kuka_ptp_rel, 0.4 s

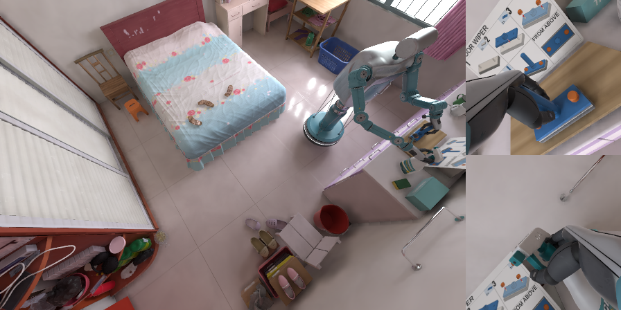R joints 63 11 -46 55 -5 -4 136, 771 -45 1015, 47 88 1, 88 -47 1, 34, tips 14 20 124, 20 74 125, 4 63 124. L joints 42 13 -21 102 2 -99 35, 579 214 882, 0 0 -100, -96 -29 0, 21, tips 14 -26 124, 20 -63 125, 4 -62 125. Torso joints 266. Base. Camera 758 -1418 2123, -39 10 -91, 34 94 -4

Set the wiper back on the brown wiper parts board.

R: PTP_REL {A1 -0.40, A2 -0.39, A3 0.71, A4 -0.06, A5 -0.85, A6 -0.39, A7 -0.69}
R: SET_thumb({thumb_x -2.2, thumb_y -9.5, thumb_z 1.3})
R: SET_index({index_x -0.5, index_y 6.5, index_z 0.4})
R: SET_middle({middle_x -0.3, middle_y 3.3, middle_z 0.7})
L: PTP_REL {A1 0.02, A2 -0.01, A3 0.00, A4 -0.07, A5 0.01, A6 0.04, A7 0.00}
L: GRIP(8.9)
L: SET_thumb({thumb_x -3.3, thumb_y 33.2, thumb_z 13.1})
L: SET_index({index_x 0.8, index_y -19.2, index_z 6.4})
L: SET_middle({middle_x -1.1, middle_y -15.0, middle_z 6.7})
